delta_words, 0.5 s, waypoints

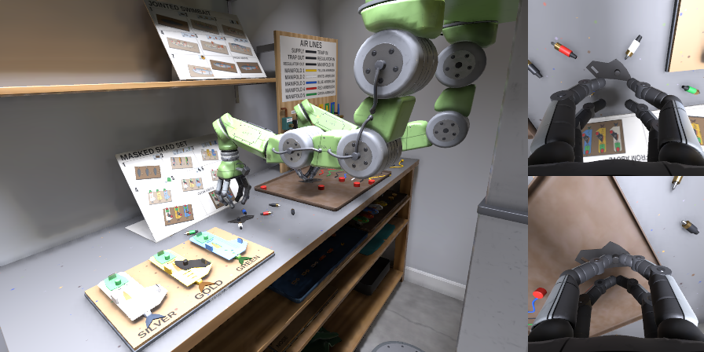R 148 352 1111, -1 100 0, -97 -1 -24, 7, tips 18 -11 147, 18 11 146, -18 6 146, -18 -6 146. L -124 371 933, 0 100 0, -75 0 -66, 29, tips 18 23 147, 18 -23 147, -18 -23 147, -18 22 147. Base. Camera 439, -2 29 96, 100 6 0

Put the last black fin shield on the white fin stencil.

R right 0 close 7t500506498i500492497m500494498r500506498 L left 2 down 8 near 2 ccw 2 close 1t500500500i500500500m500501500r500500500 B500500500
